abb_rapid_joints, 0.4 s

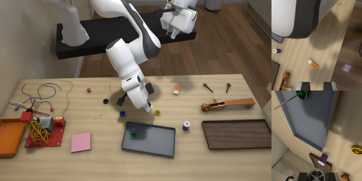R joints 27 52 -2 82 58 5 -108, 825 -67 106, 61 34 -72, -79 31 -53, 25. L joints -25 4 50 126 24 30 -81, 606 90 276, 26 -39 -88, -97 -10 -24, 18. Camera 1274 -221 738, -64 15 -75, 23 97 -1
T_ROB_R: MoveAbsJ [27.2,51.5,-2.5,81.7,57.7,4.6,-107.6], vmax, fine, tool0;
T_ROB_R: g_MoveTo 24.9;
T_ROB_L: MoveAbsJ [-25.2,3.6,50.5,126.0,24.2,29.7,-81.4], vmax, fine, tool0;
T_ROB_L: g_MoveTo 17.8;

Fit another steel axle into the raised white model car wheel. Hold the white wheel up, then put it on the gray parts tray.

T_ROB_R: MoveAbsJ [39.7,60.9,-23.7,75.8,33.7,7.5,-112.3], vmax, fine, tool0;
T_ROB_R: g_MoveTo 0.0;
T_ROB_L: MoveAbsJ [-25.2,3.5,50.5,126.0,24.3,29.6,-81.6], vmax, fine, tool0;
